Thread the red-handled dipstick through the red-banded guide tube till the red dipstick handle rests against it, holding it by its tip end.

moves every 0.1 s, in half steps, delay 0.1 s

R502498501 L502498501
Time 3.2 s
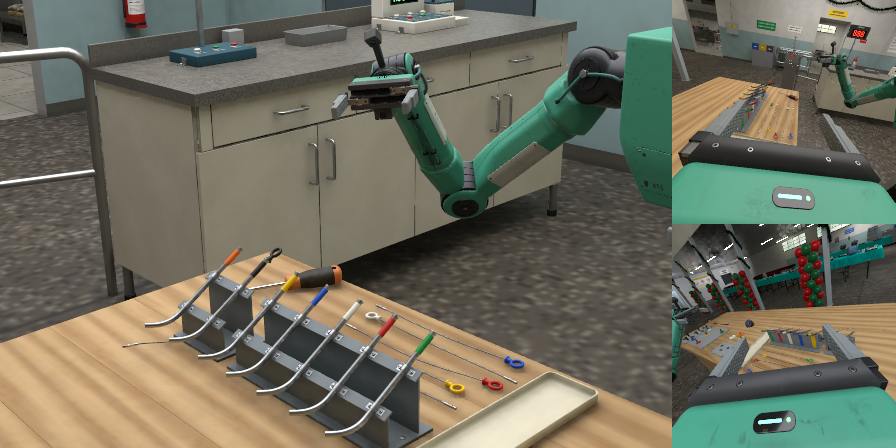C520 R507590628476508403404511525110e559657726 L593592496424508565565503576110e684653507

R502502496501504498500
R499508491502512496494
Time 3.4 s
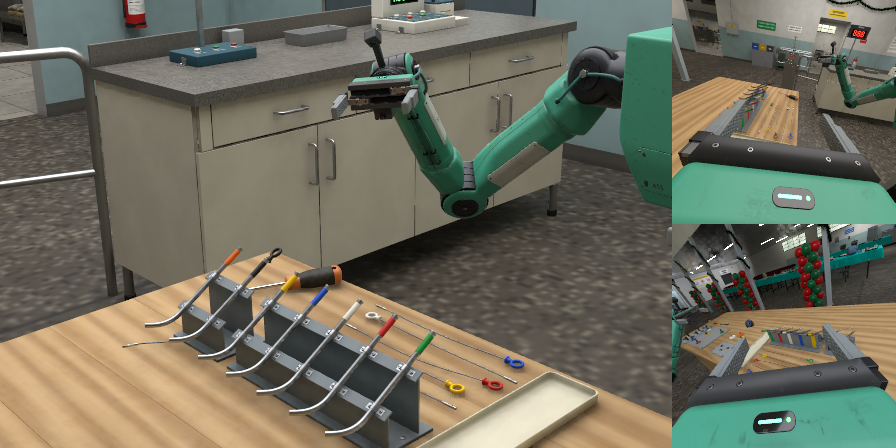C520 R506590628476509403404511525110e559657726 L593592496424508565565503576110e684653507

R500516485503520493500
R499522478504526491490
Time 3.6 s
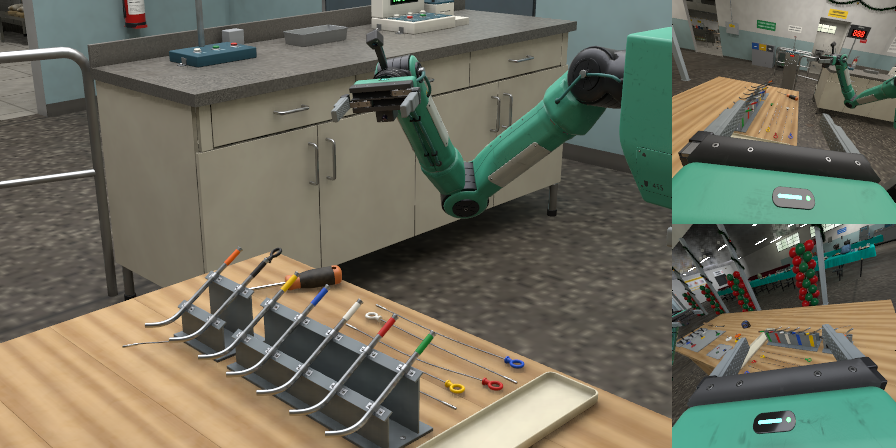C520 R506592627470510405406513531104e560657726 L593592496424508565565503576110e684653507

R498528475507530490500
R497530472505534489496
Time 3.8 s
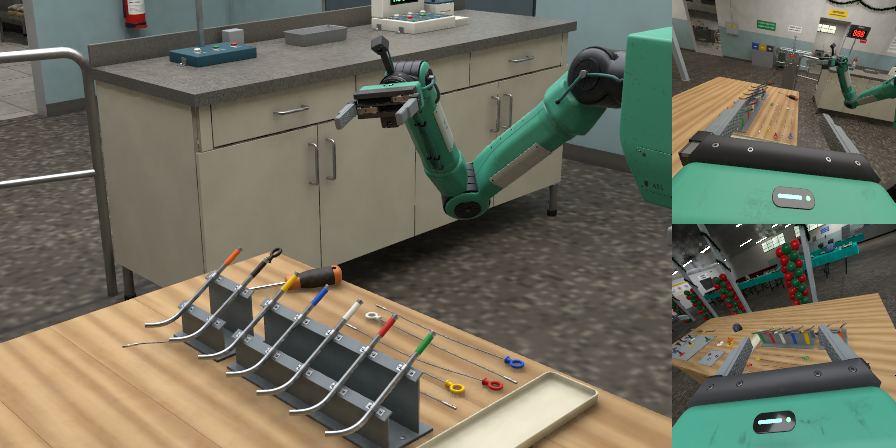C520 R506595624461513409410516540099e560658725 L593592496424508565565503576110e684653507

R498530473505534489500
R498530475506534487495
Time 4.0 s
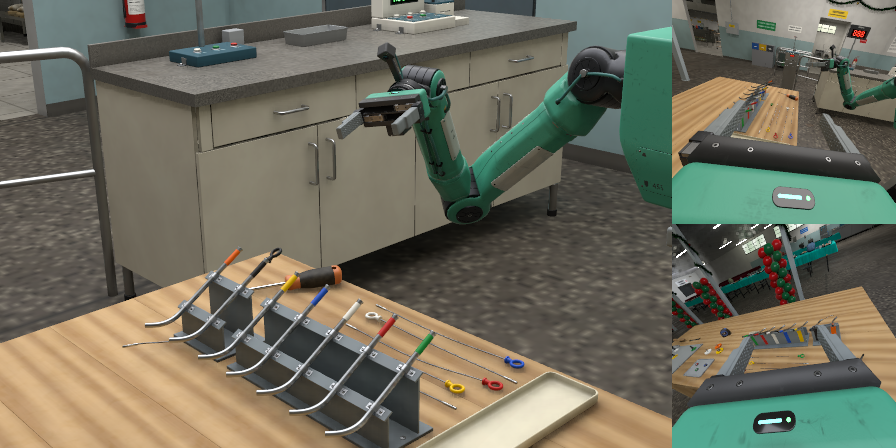C520 R505598621451517415417519552095e560660722 L593592496424508565565503576110e684653507

R498528475506534487500
R498530475507536488495
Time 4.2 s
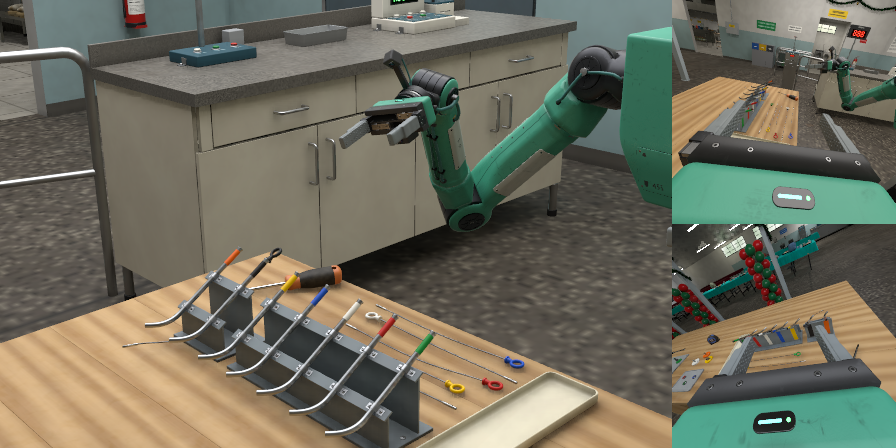C520 R505602618441521422425522562090e559662717 L593592496424508565565503576110e683653507

R498530475507536488500
R500530476506534487496e486508435
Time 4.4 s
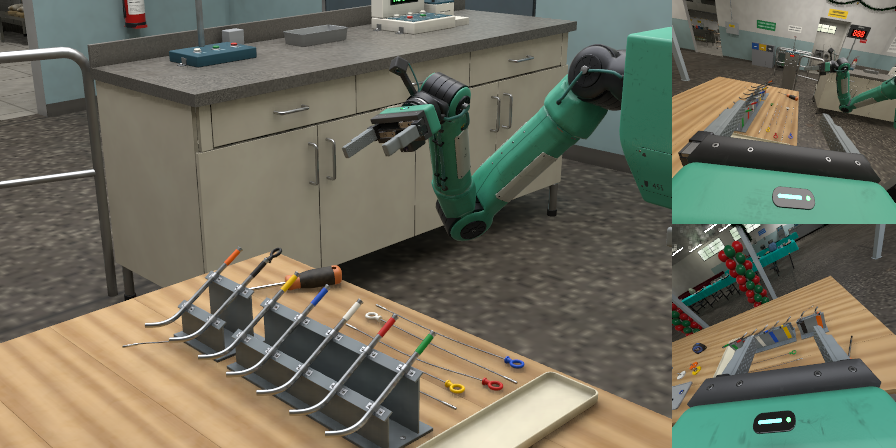C520 R504605615432526431435523573085e558664709 L593592496424508565565503576110e684653507

R507514468504526491500e449458491
R509502469502516496500e408386567
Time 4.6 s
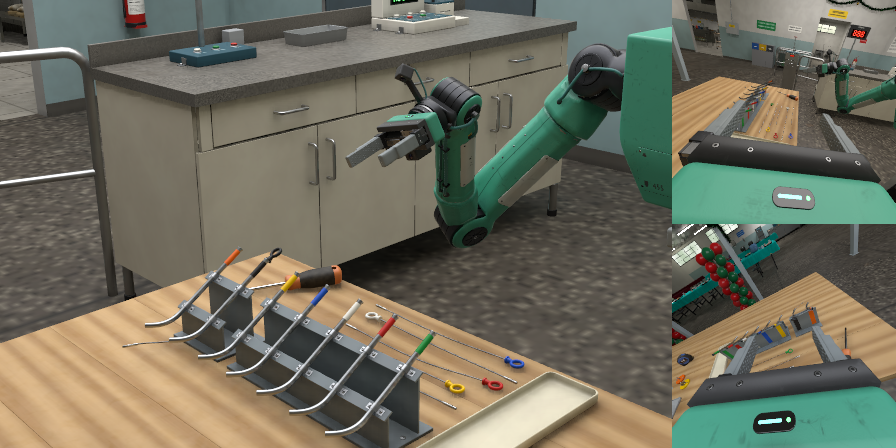C520 R504609612426530440445525580081e557665702 L593592496424508565565503576110e684653507

R501512494502514496500e402336612
R497520501503512493500e417334591
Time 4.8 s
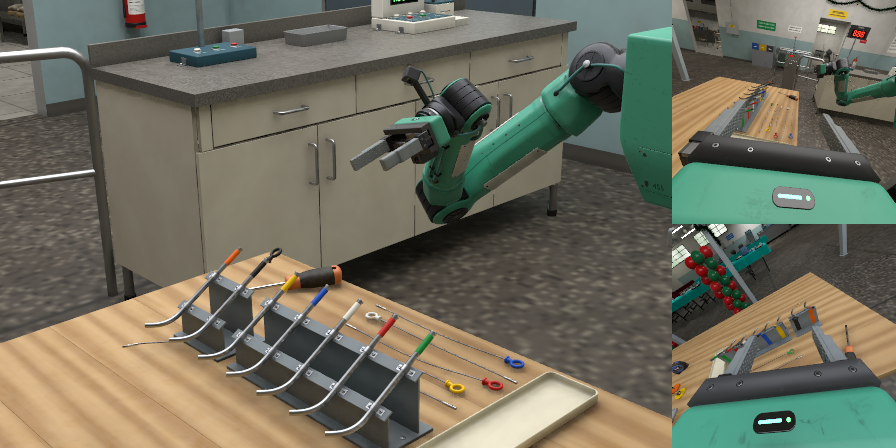C520 R505609609423531445450524583081e547654708 L593592496424507565565503576110e684653507

R499516497503510493500e435350550
R496518498503514493495e449370522
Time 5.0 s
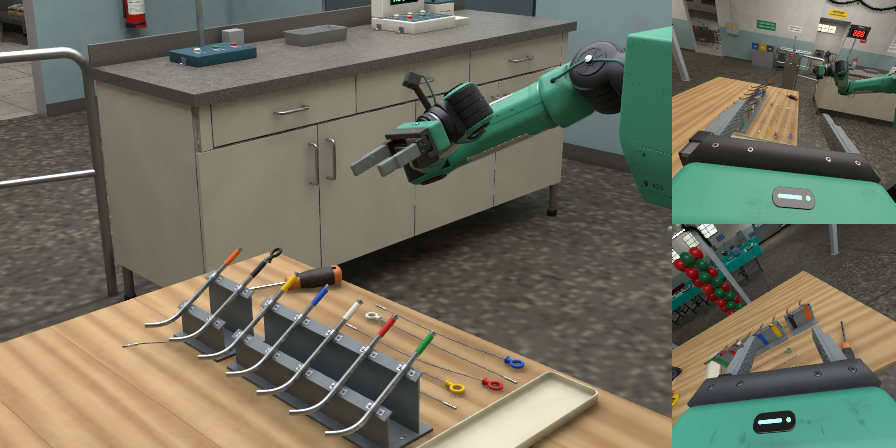C520 R505611609421533449455525586081e538637718 L593592497424508565565503576110e684653507

R494522498504522491500e455392489
R497524492505526489491e460430450 L504498502
